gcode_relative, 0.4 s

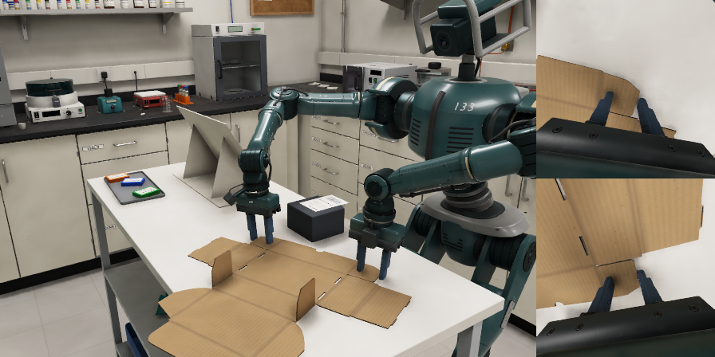R 513 -241 14, -3 7 -100, 30 -95 -8, 42. L 415 56 14, 2 -7 -100, -31 95 -7, 43. Base. Camera 1144 685 555, -55 -77 -32, -81 59 -3

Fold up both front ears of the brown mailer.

T1 G91 G1 X-0.4 Y2.8 Z1.6 A0.0 B0.0 C0.0 S41.5
T2 G91 G1 X1.6 Y-2.6 Z1.6 A0.0 B0.0 C0.0 S42.4
